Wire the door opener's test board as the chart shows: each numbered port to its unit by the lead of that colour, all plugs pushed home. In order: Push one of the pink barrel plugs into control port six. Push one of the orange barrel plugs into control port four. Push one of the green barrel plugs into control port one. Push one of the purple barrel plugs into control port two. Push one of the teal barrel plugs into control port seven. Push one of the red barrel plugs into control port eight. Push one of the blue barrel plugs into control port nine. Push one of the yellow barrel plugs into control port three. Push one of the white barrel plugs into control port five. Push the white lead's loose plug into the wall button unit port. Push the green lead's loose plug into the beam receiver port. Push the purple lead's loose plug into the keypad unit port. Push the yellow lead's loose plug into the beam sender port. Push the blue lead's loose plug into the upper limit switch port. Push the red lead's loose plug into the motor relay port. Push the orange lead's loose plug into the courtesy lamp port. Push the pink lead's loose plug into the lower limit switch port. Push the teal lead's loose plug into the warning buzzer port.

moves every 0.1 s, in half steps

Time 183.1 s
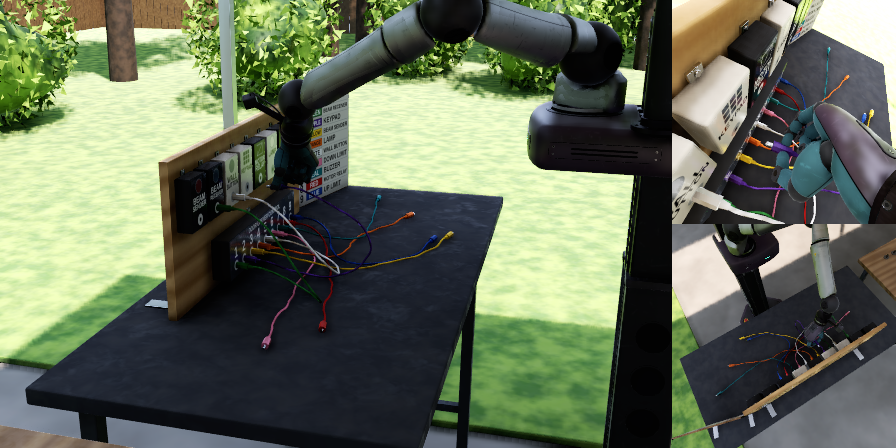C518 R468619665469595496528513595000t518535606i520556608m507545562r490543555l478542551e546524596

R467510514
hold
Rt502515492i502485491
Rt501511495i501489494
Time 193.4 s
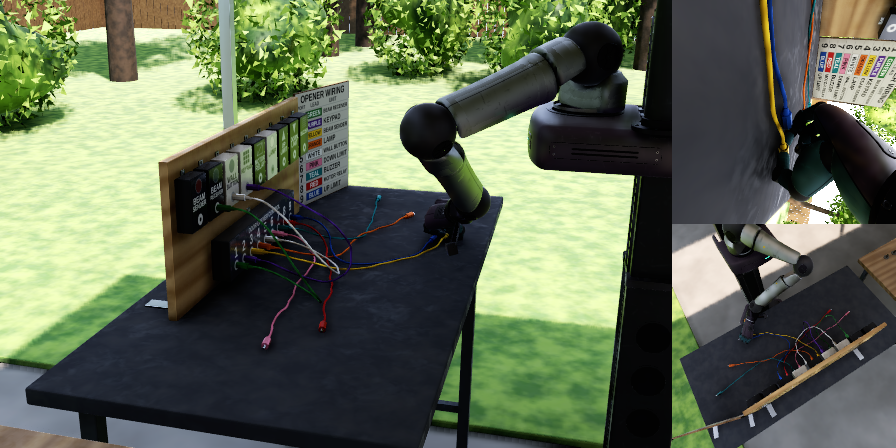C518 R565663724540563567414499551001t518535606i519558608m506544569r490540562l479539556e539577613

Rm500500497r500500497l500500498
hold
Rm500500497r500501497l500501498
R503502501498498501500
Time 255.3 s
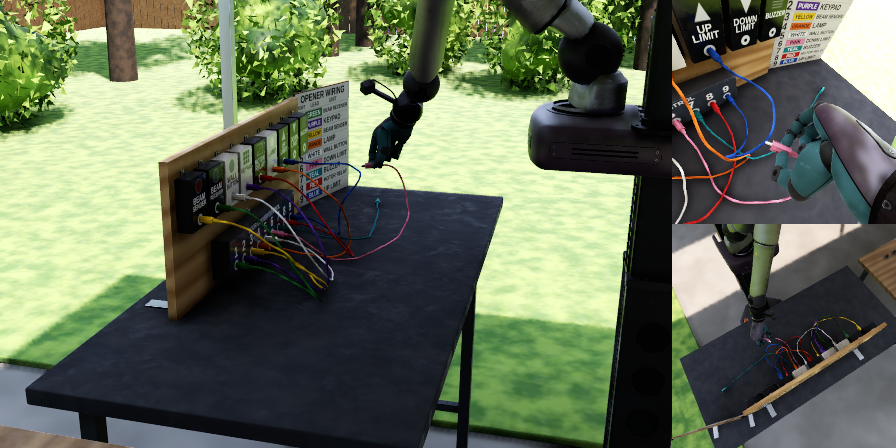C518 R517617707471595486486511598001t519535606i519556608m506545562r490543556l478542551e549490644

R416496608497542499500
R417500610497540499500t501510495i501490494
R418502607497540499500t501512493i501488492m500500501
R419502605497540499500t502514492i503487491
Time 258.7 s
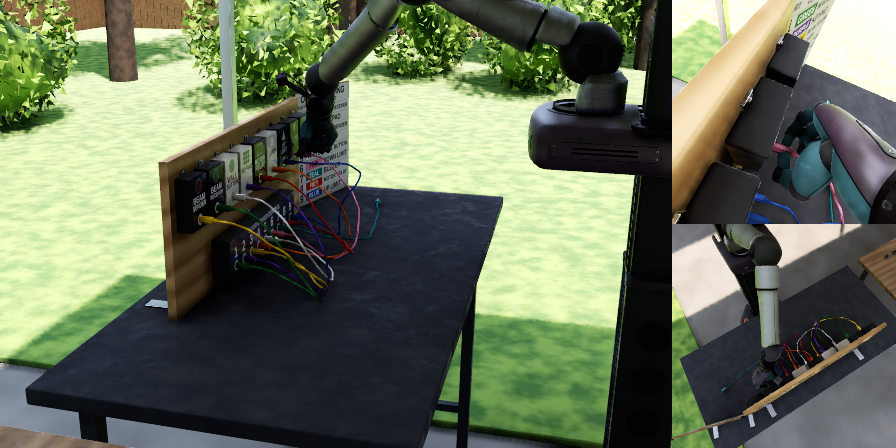C518 R478620742466594497530514594000t517535605i519556607m506545563r490543556l478542551e538514665

R484496497i503484489
R484496497
R482496498
hold
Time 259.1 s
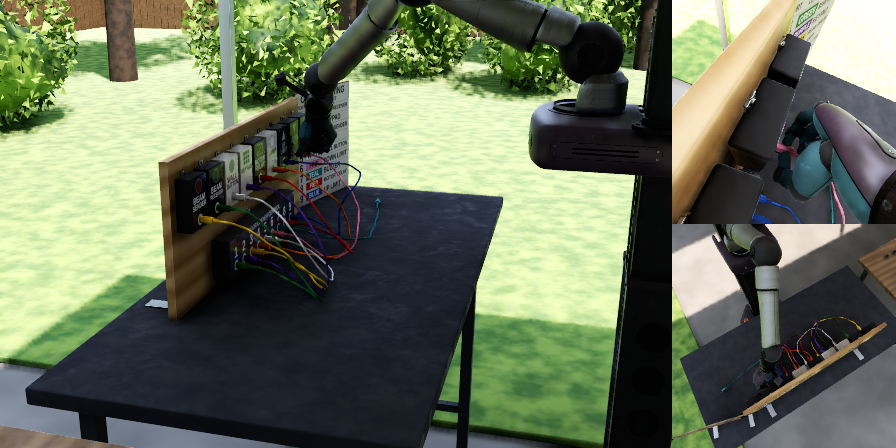C518 R478620743466594497531514594000t516536605i519556607m506545563r490543556l478542551e537515666

hold
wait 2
R490496495
hold
hold
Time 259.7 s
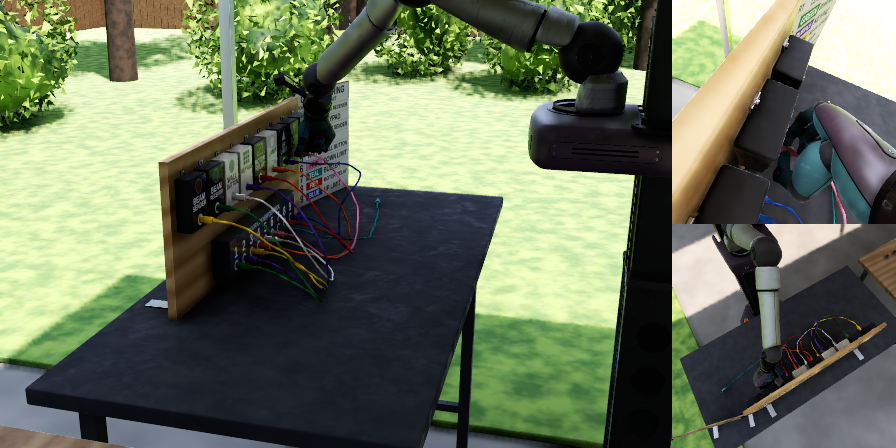C518 R477620743466594497531514594000t517536605i519556607m506545563r490543556l478542551e537515666

R495498498t503509496i502491496
R499498498t500499500i500499500
R502498499t500498500i500502500
R504500499t500496501i499504499
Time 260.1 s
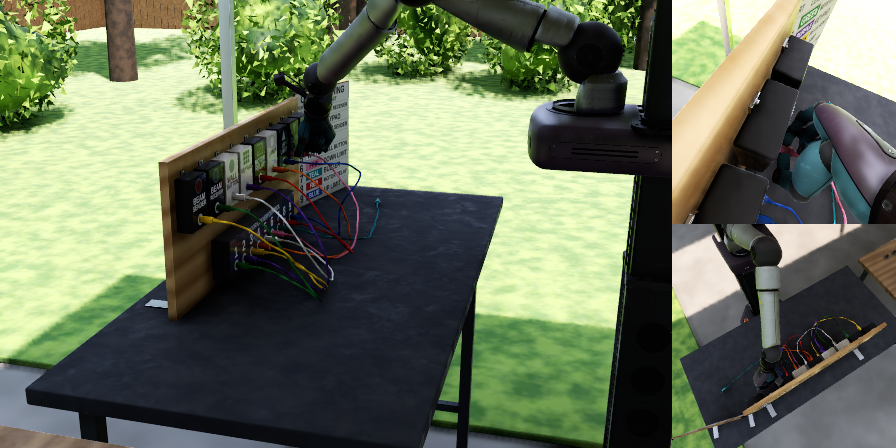C518 R477620743465594497530514594003t516534606i519558608m506545563r490543556l478542551e537515666

Rt500496500
R506496498i499502500
R512482498t500500499i499503501m500499503r500499502l500499501
R522468496t501500500m500499507r500497503l501497503
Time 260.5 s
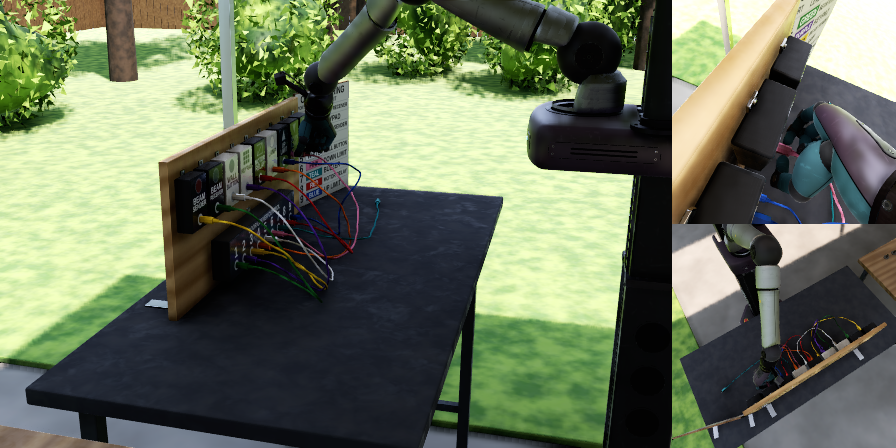C518 R478619742465594497530514594008t517531605i518562607m506544565r490542557l478541551e538514665

R538456499500494496500m500498507r500498506l500499504
R548456503499488492500t501500501m500500506r500499504l500499503
R551468515499476485500m500500505l500501504
R548482527499468481500m500500502r500500502l501499504
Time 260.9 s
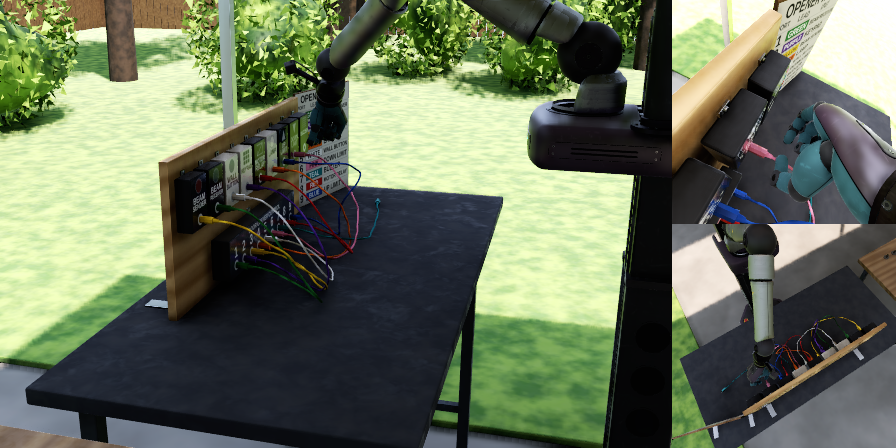C518 R486613743471596494522513597008t518531606i518563608m506543573r490541561l478540556e542505666

R543494535500462477500m500500502l501499504
R541498536499460475500r500500502
R539498537499460475500r500500502
R541500536502460476500r500500502
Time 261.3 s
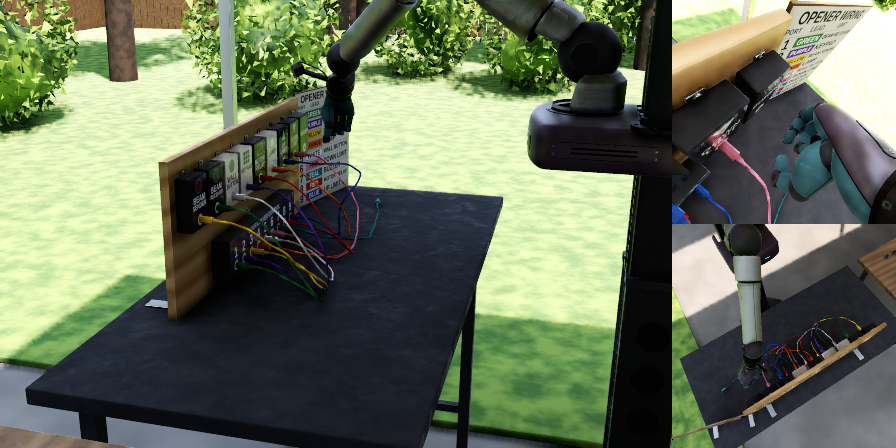C518 R493612749488599488500512599008t518531606i518563608m506543574r490540564l479539559e547502675

R539504537504460477500r500500502
R537510537506460476500
R534516539508462476500
R530524540508462476500
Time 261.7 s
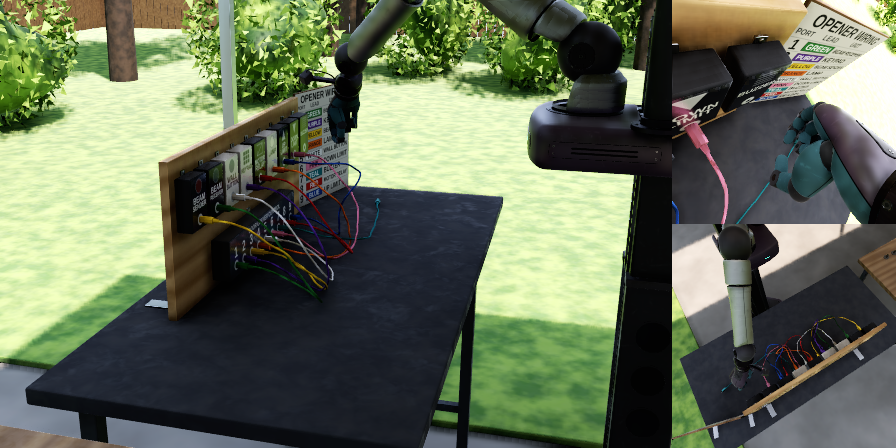C518 R500615756505599491478510597008t518531606i518563608m506543574r490540566l479539559e551503682

R528530541511462477500
R529532543511460479500
R529532543512460481500
R531534542514460480500
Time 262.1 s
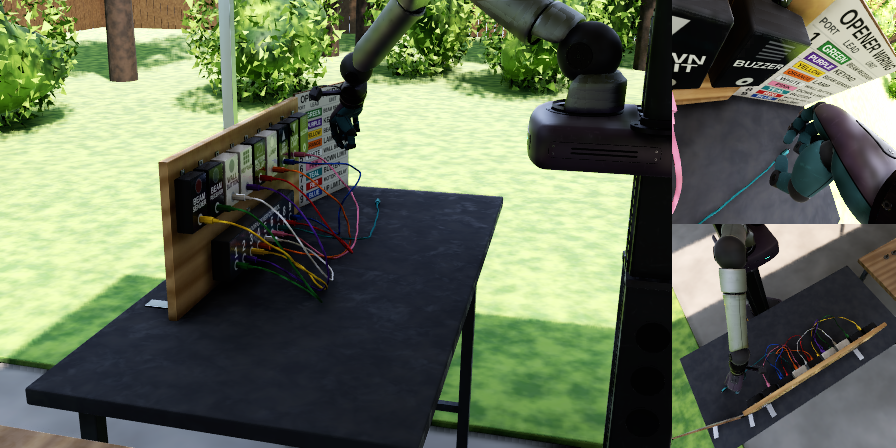C518 R505620764520598500457508590008t518531606i518563608m506543574r490540566l479539559e552507688

R531534542516462479500
R530536540516462479500
R530534540516462481500
R530534540519460482500
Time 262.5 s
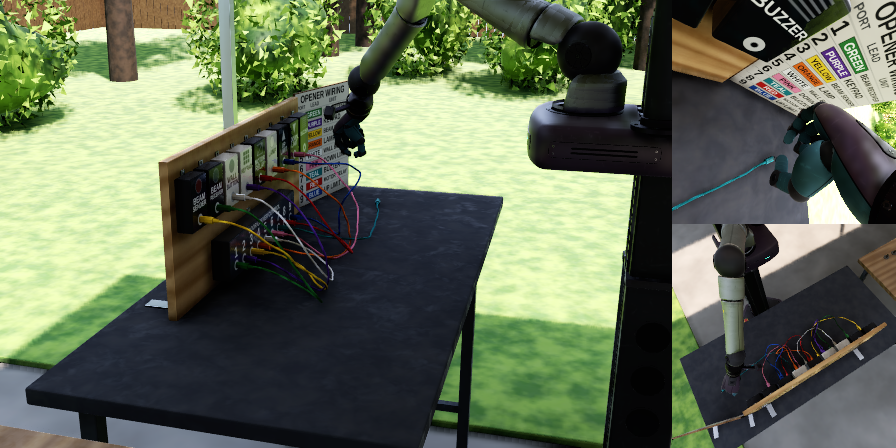C518 R511627772530594515438507578008t518531606i518563608m506543574r490540566l479539560e551513692

R532534541520460484500
R532536539520460486500
R534536541522462485500
R534536541523462487500
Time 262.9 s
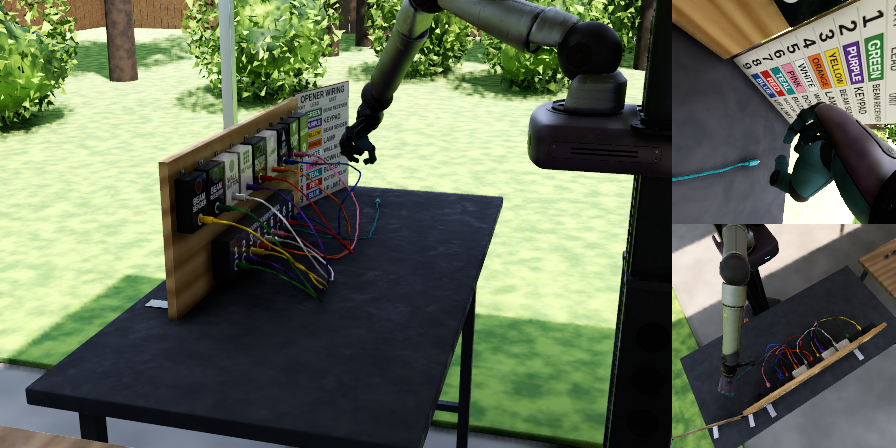C518 R516633780533588534422505562008t518531606i518563608m506543574r490540566l479539560e548519692

R534536539524462489500
R534536541524462489500e450600457
R534536541524460491500e454618455
R532536541525460493500e465628462
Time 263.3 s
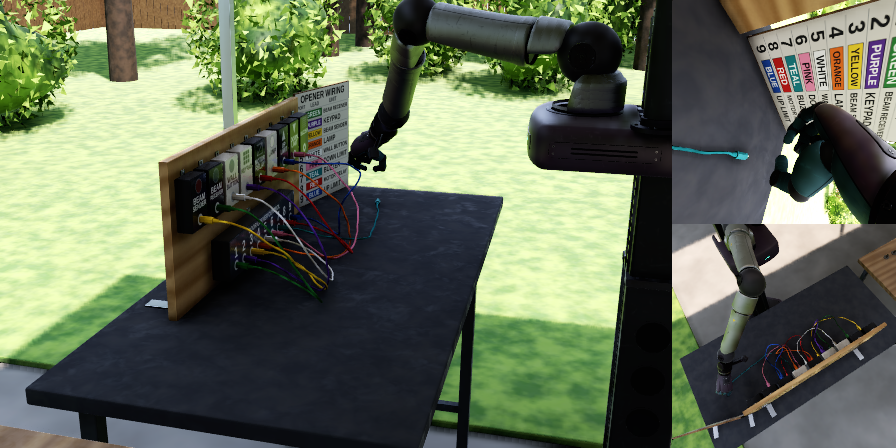C518 R522639788528580553410503542008t518531606i518563608m506543574r490540566l479539560e540535686

R530540536526460495500
R526546529528462496500
R520558520526462497500
R515562512527464498500
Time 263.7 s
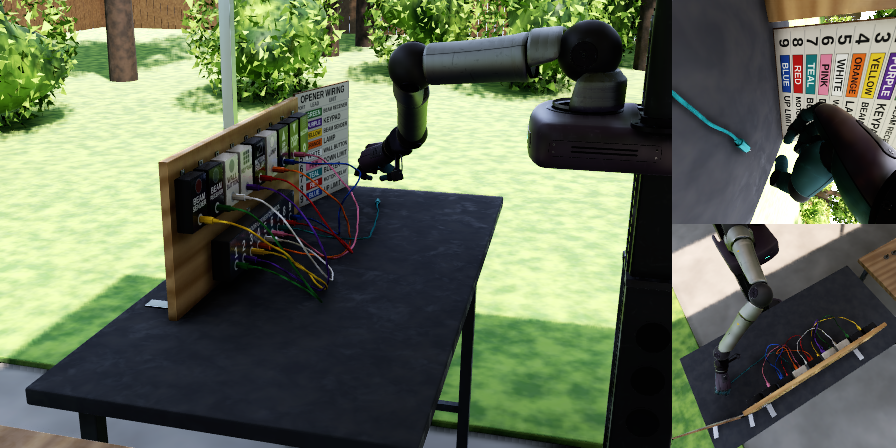C518 R525648794516570570402501521008t518531606i518563608m506543574r490540566l479539560e538557682

R512558504522470501500
R508546499517478500500
R504526499511486500500
R501512497
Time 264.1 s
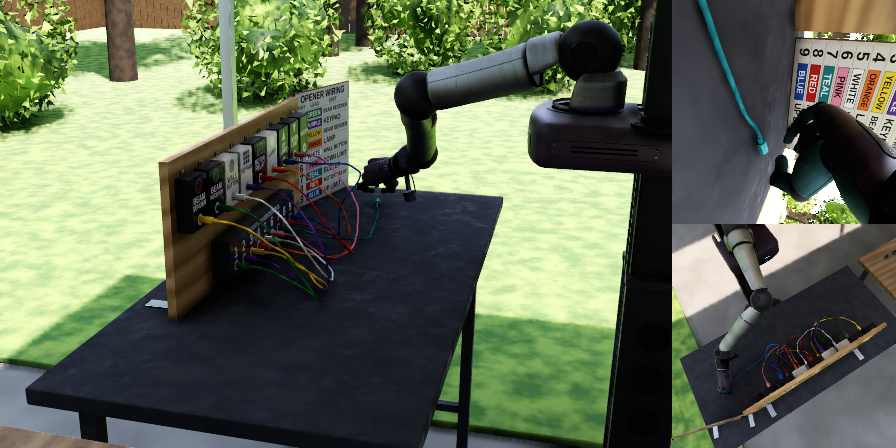C518 R526655794506563578400500508008t518531606i518563608m506543574r490540566l479539560e541572681

hold
hold
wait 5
R501510497t500498500i500502500
R501524497498502501500
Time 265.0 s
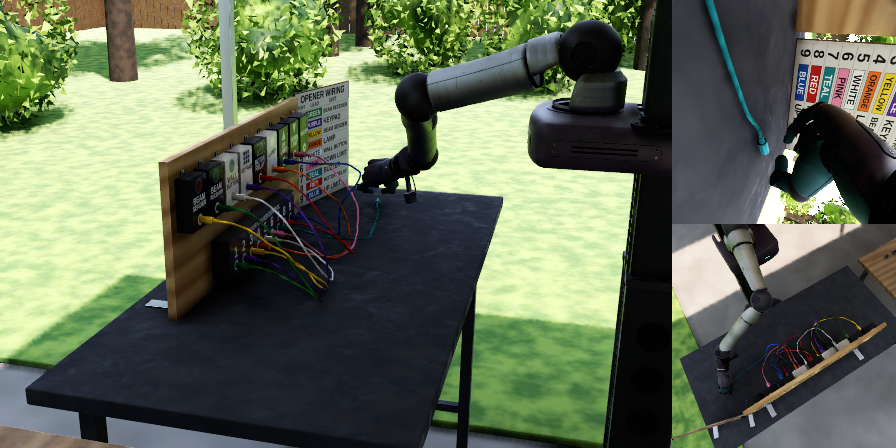C518 R526655794506563578400500507008t518530606i518564608m506543574r490540566l479539560e542573681

R501532497
R502530499
R504526499
R502522499
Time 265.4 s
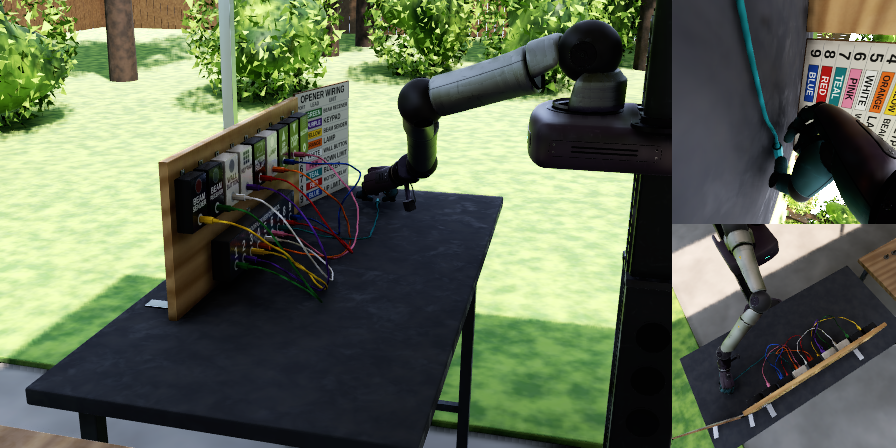C518 R526661794507563577400500508011t518529606i518565608m506543574r490540566l479539560e543576682

R501516497
R501508497
hold
hold
Rt500505500i500495500
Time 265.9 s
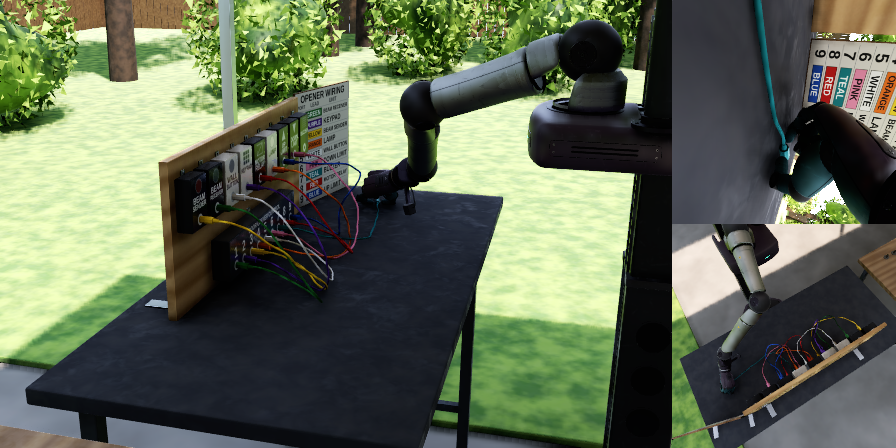C518 R526663794506563577400500508011t517529606i518565608m506543574r490540566l479539560e544577683

hold
hold
Ri501495500
Ri501495500
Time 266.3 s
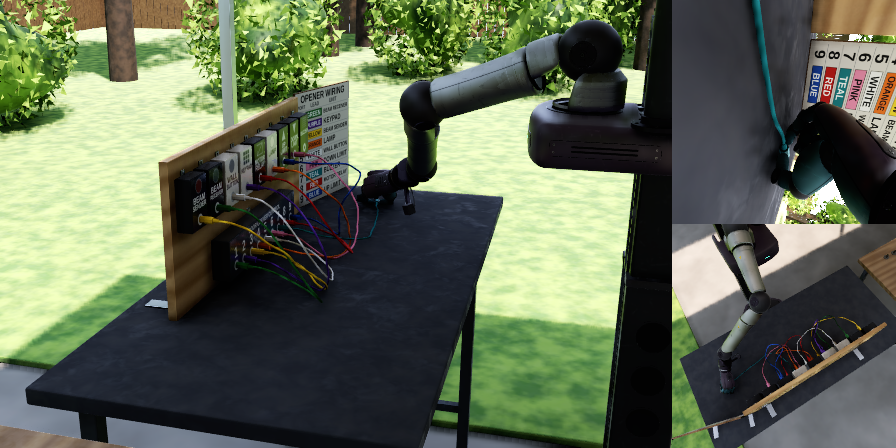C518 R526663794506563577400500508004t517534606i518561608m506543574r490540566l479539560e544577683

Rt501497500i501495500
Rt501498500i500499500
Rt501506497i501494497m500500499r500500499l500500499
Rt501514493i502488492m500500497r500500497l500500498
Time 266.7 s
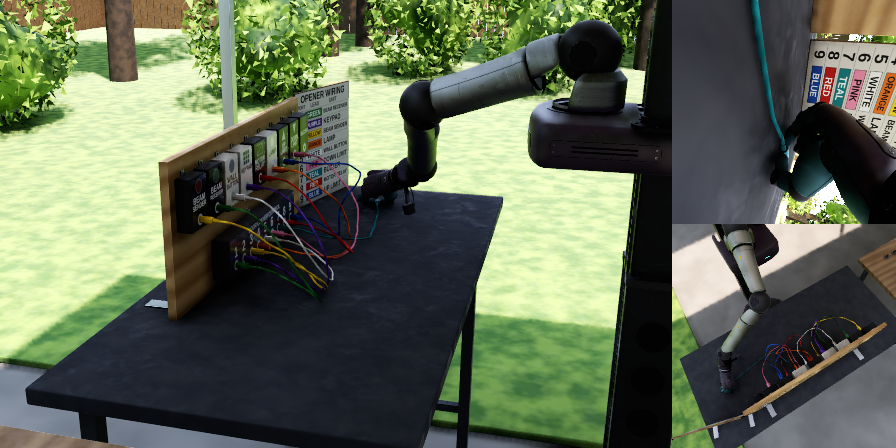C518 R526663794506563577400500508003t518533606i518558608m506543574r490540566l479539559e544577683

Rt502518490i503484489l501500497
Rt502517491m500500497r500500497
Ri504483490m500500497r500500497l501501497
Ri503483489m500500497
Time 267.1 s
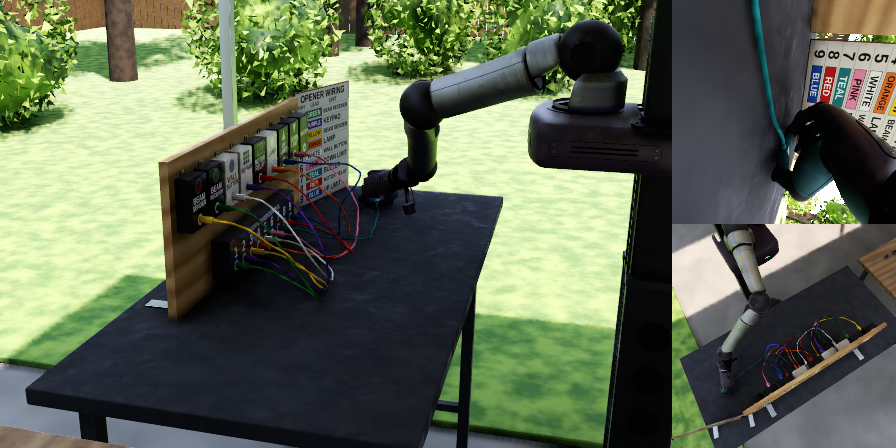C518 R526663794506563577400500508001t518535606i519558608m506544570r490540562l479539556e544577683

Rm500500497r500500497l500500498
Rt502517490m500500497l500500498
Rm500500497r500501497l500500498
R504492499500498500500
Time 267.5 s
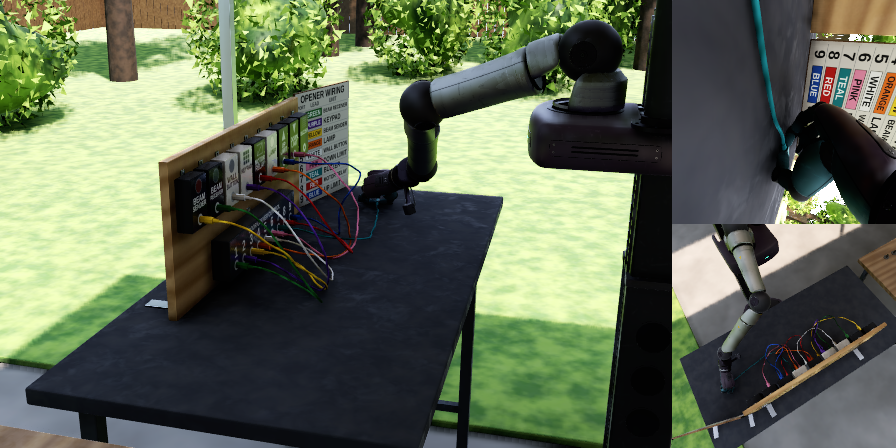C518 R526663794506563577400500508001t518535606i518558608m507544566r490540559l479540553e544577682

R504476499500492500500m500501498l500501498
R501456497499486498500t502515491i504484490m500501498r499501498
R497438492499482498500t501510494i502488493m500501498
R490420485499478498500t501507496i502492495m500501498l500501499e478460487
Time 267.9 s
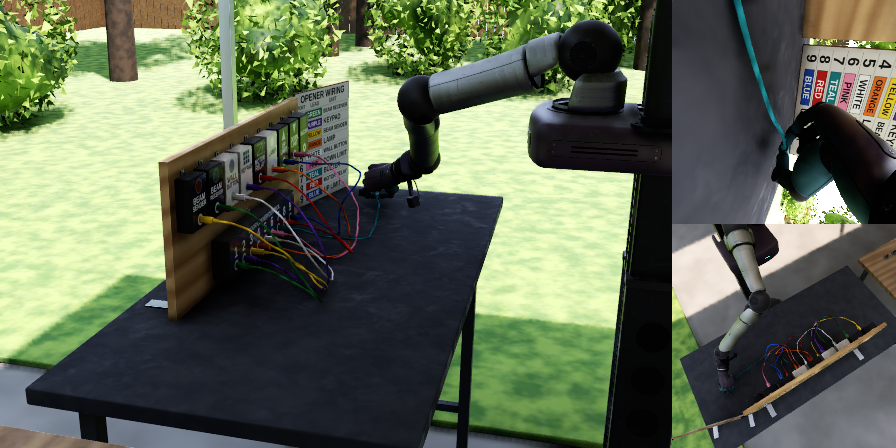C518 R526657794502563577400501502002t518535606i518558608m507545563r490542556l479540551e543573683

R485400476499472498500r500501499
R481384471499468498500t501509495i502490494r500502499
R478374470500464496500t501511494i502489493l500501500
R477376468500462496500t501513493i502487492m500500501
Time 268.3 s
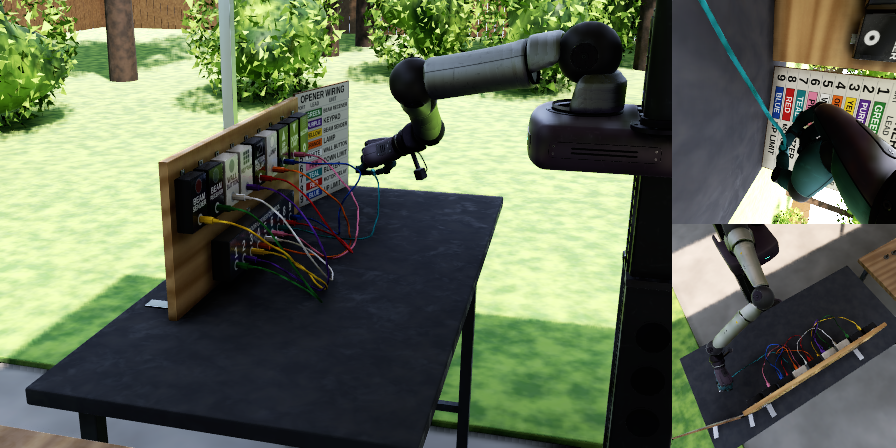C518 R522638789489563577401502484002t518534606i518558608m507545562r490543555l478542551e538564680

R474378465500460496500t501515492i503485491e486442490
R473392461499458496500t501516491i502484489
R469412458499456496500t502517491i501483489
R467436457500454496500
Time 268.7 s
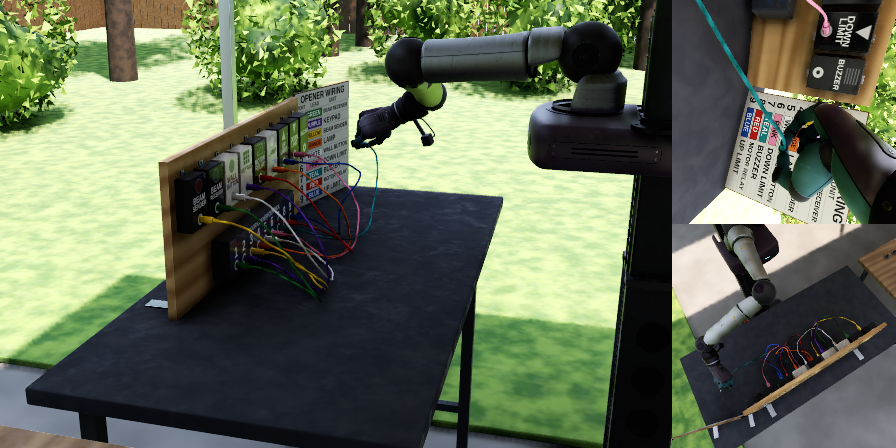C518 R516619783472564572409505460002t517535606i519557608m507545563r490544555l478542551e536554678

R467462457500454496500t503517490
R466480455500454496500
R464494456500454496500
R464498456503454497500
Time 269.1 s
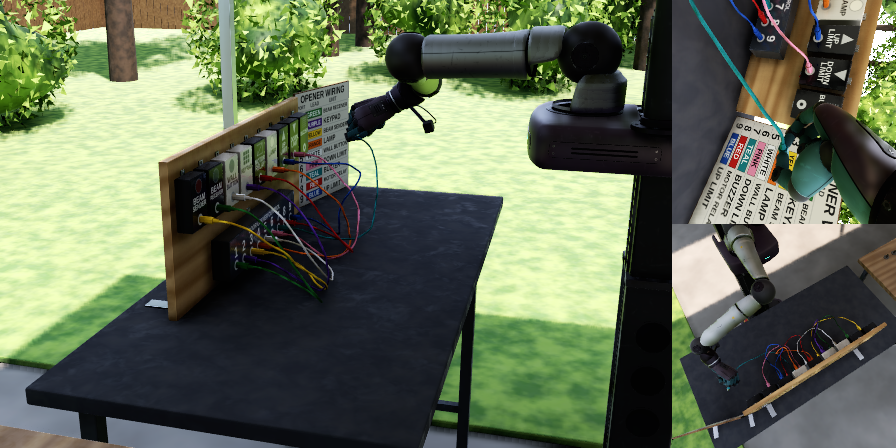C518 R509615775455564562423508436002t518535606i518557608m507545563r490544555l478542551e536553679

R464502456503452497500e507516514
R464502456503452497500e507518514
R464502456501454497500e508520510
R462500456501454497500
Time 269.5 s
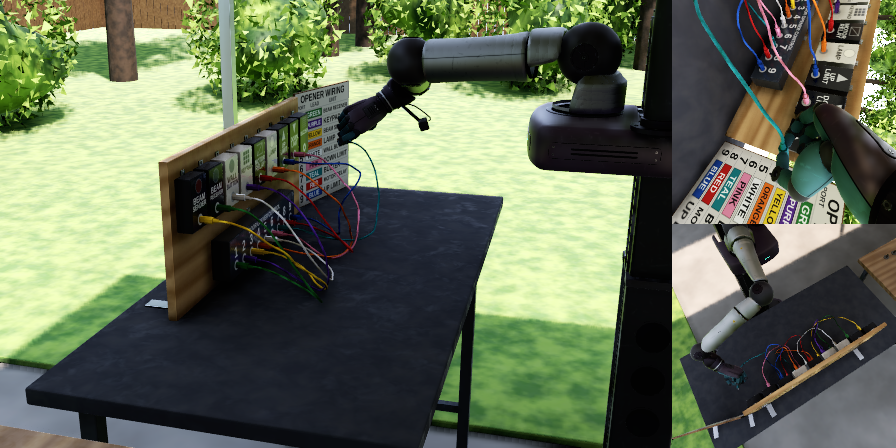C518 R502615767441565548444511418002t518535606i518557608m507545563r490544555l478542551e537555681

R462500456503454497500t502515491i504485489
R460504461503458497500t501511494i502489492m500500499
R455508472504464499500t501508496i502491494
R452510486502472499500t501507496i502492495
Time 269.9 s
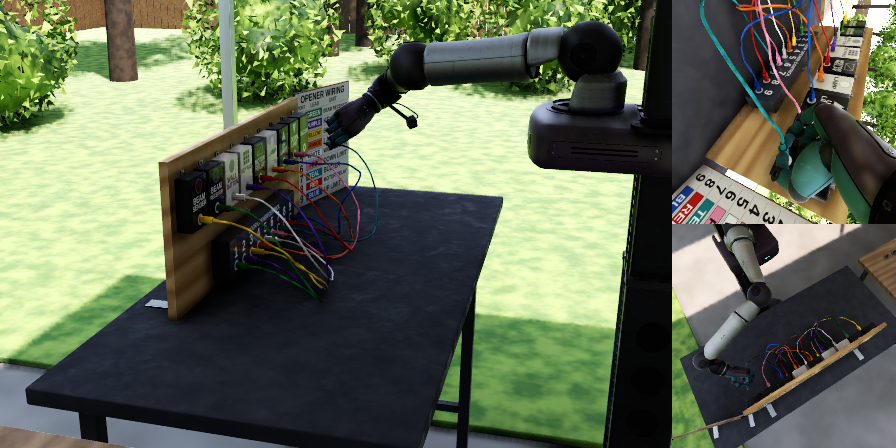C518 R494616760432565533467513406002t518534606i518557608m507545562r490544555l478542551e539557684

R452512497500478500500
R463510503500486500500t500507496
R478506504
hold
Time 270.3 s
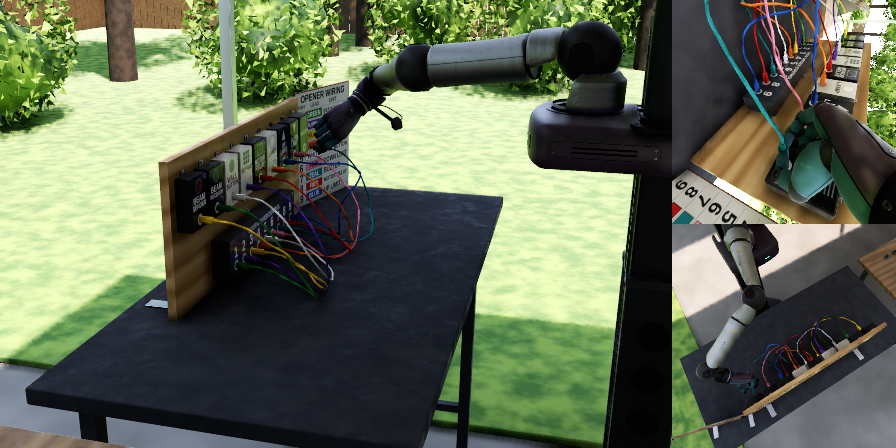C518 R486618759429565526477513404002t518534606i519557608m507545562r490544555l478542551e542559689

hold
hold
hold
R496498500
R490496502
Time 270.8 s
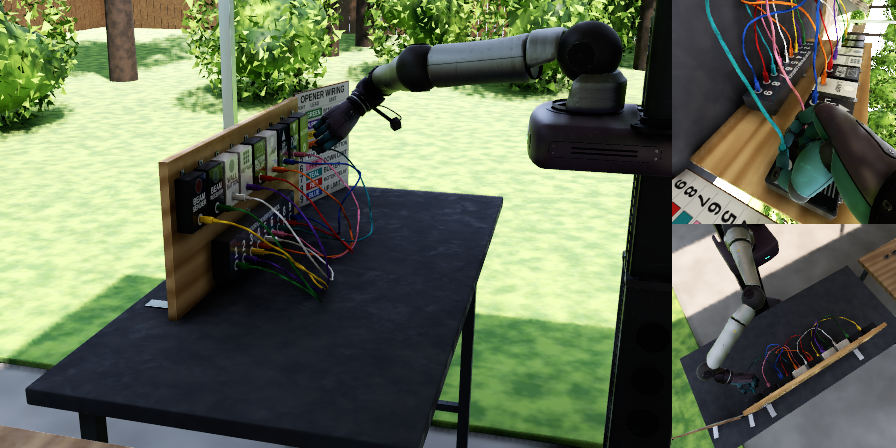C518 R486618760429565526477513404002t518534606i519557608m507545562r490544555l478542551e542559689

R488496502
R491498503499500498500
R492498501
R492498501
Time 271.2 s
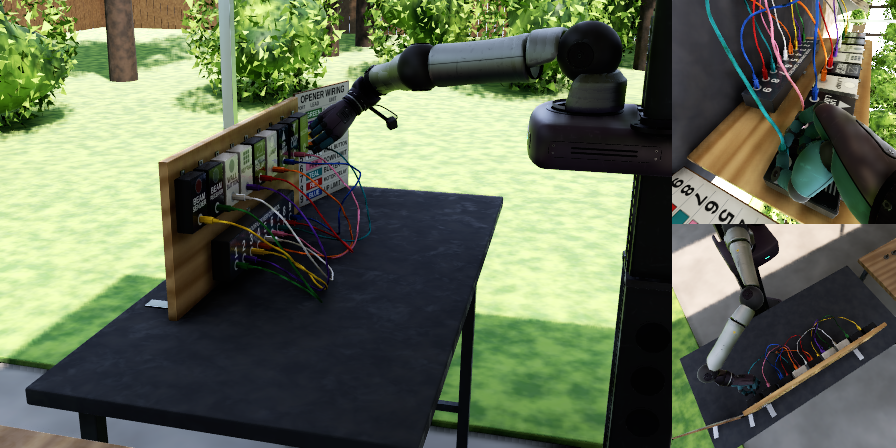C518 R484618760429566526477513404002t518534606i519557608m507545562r490544555l478542551e543559691

R492498501
R494498500
R493498498
R493498498t501509496i501490495m500500501
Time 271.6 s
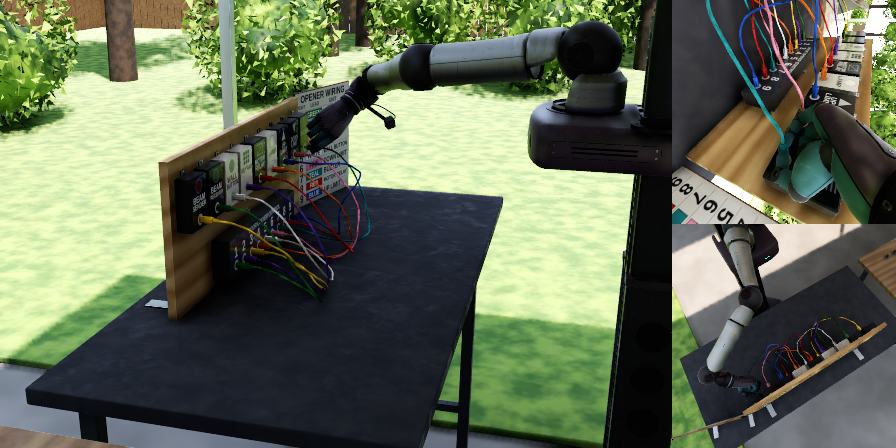C518 R483618761429566526477513404002t518534606i519557608m507545562r490544555l478542551e544559691

R491498499t501511495i502489494
R489498500t501513493i503487492
R489498498t500515492i502486491
R486498497t501516491i501485489
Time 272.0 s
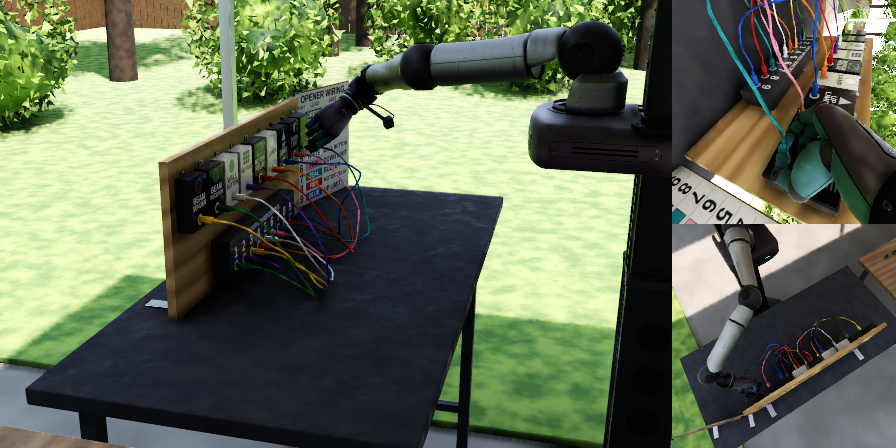C518 R482618761429566526477513404002t519534606i518557607m507545563r490544555l478542551e544559692

R487498499t501517490i504484489
R485498499t500517491
R485500499
hold
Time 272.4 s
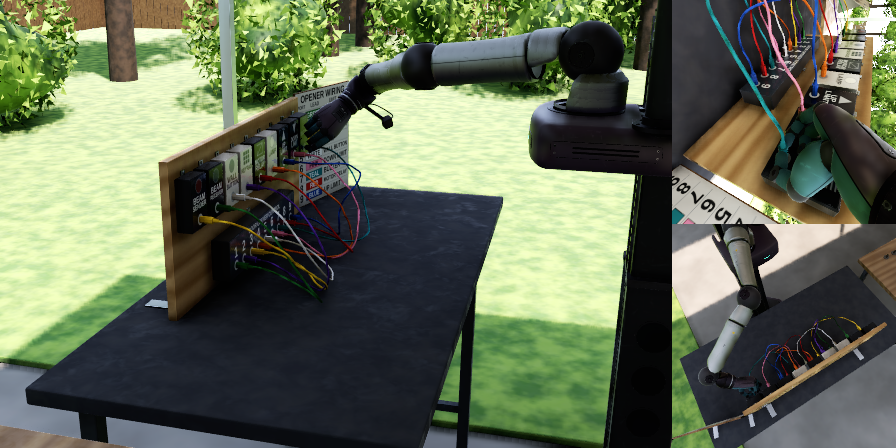C518 R481618761430566526477513404002t520534605i518557607m507545563r490544555l478542551e545559693

hold
hold
R492498496
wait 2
R497498497t500509496i502491496
R501498497t500500501i500499500
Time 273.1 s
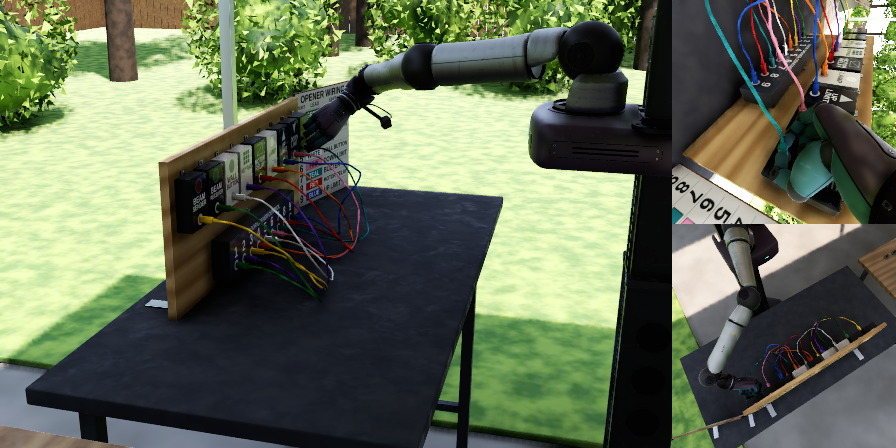C518 R480618761429566526477513404002t520534606i519557607m507545563r490544555l478542551e545559693

R503498497t500498500i500502500
Rt500495501i499504500
R503498497t498489500i498512500m500499503r500499502l500499501
R506496498t496478504i497522504m500499506r500497504l501497503
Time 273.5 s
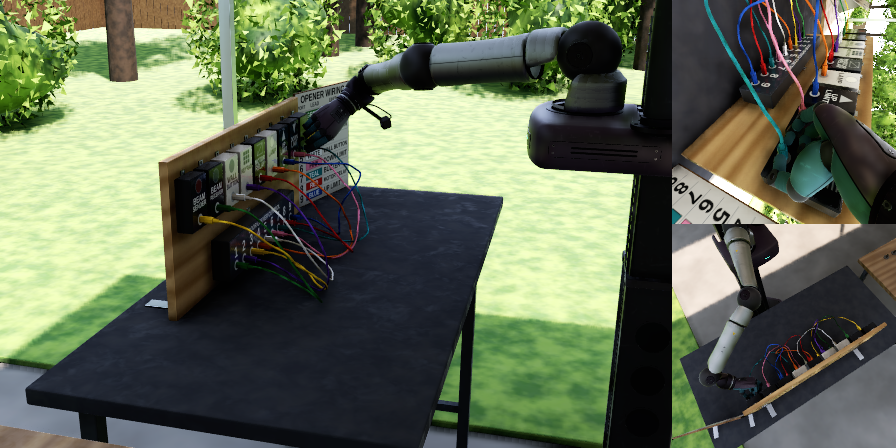C518 R480618761429566526477513404010t520528606i518562607m507545564r490543556l478542551e544559693

R514482497t495482509i497521509r500498504l501498506
R523468494t496486510m500500506r500499507l501498505
R542454487t497495507i499507506m500499505r500499505l500500502
R563450481t497498503i500503503m500499505r500499504l500500502
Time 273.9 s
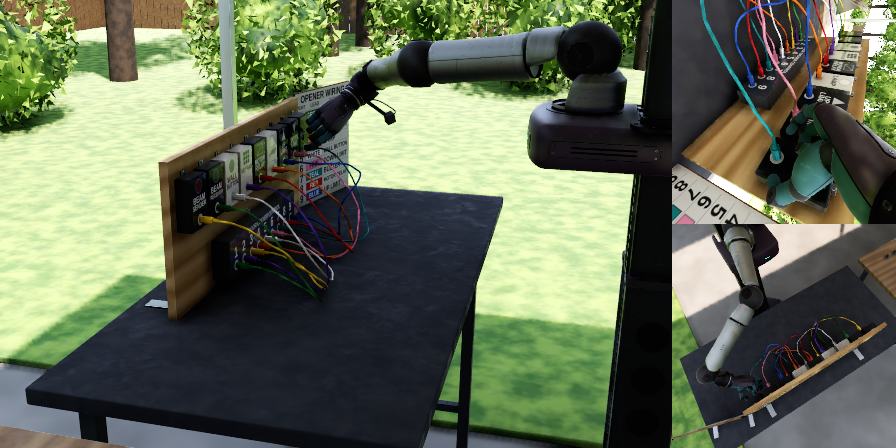C518 R484614760429566526477513404041t514508617i515584617m507544571r490541563l478539557e542556690

R591454475r500500502e474484458
R612464469t501500499r500500502e477488460
R626470466l501500502e481474466
R630472465t502500500e487446483
